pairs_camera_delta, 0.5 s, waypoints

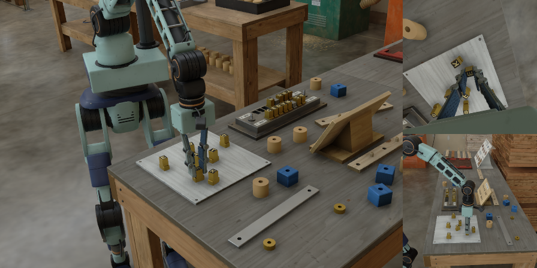R -11 86 1250, 7 88 47, -87 28 -41, 19. Base. Camera 704, -7 -88 -47

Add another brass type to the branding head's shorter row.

position x=+0 y=-43 z=-16 rotation rx=-0.1 ry=-0.9 rz=-0.5 grip=-8 | base forward=+0 left=+0 turn_left=+0.0
